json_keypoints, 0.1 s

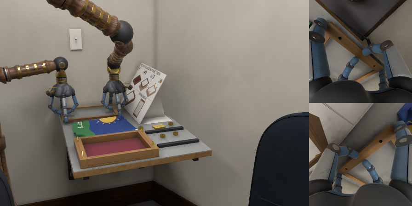R 750 -265 21, 0 0 -100, -60 80 0, 23, tips 0 -21 163, 122 0 174, 0 21 164, -122 0 174. L 575 -28 22, -1 0 -100, -60 80 0, 23, tips 0 20 164, 122 0 174, 0 -22 164, -121 0 174. Base. Camera -886 -980 587, 92 26 -29, 28 -96 1
{"right": {"points": [750.6, -265.5, 140.8, 763.0, -282.6, 20.7, 737.5, -248.3, 20.8], "thumb": [0.0, -20.8, 163.3], "index": [121.6, 0.2, 174.3], "middle": [0.3, 21.5, 163.8], "ring": [-121.9, 0.1, 173.6]}, "left": {"points": [576.2, -27.6, 141.6, 562.6, -10.8, 21.7, 587.9, -44.9, 21.5], "thumb": [0.0, 20.3, 163.7], "index": [121.8, -0.1, 173.8], "middle": [0.2, -21.8, 164.2], "ring": [-121.5, -0.1, 173.8]}, "base": [0.0, 0.0, 0.000]}

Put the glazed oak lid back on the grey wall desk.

{"right": {"points": [750.2, -265.9, 132.4, 758.8, -277.4, 12.5, 742.2, -255.2, 12.3], "thumb": [0.0, -7.1, 152.6], "index": [116.1, 0.0, 177.1], "middle": [0.2, -1.3, 146.3], "ring": [-115.2, 0.0, 176.7]}, "left": {"points": [575.7, -27.6, 132.8, 567.0, -16.6, 12.8, 583.6, -39.0, 12.8], "thumb": [0.0, 5.9, 152.3], "index": [115.3, 0.0, 176.9], "middle": [0.2, 1.4, 146.7], "ring": [-115.0, 0.1, 176.9]}}
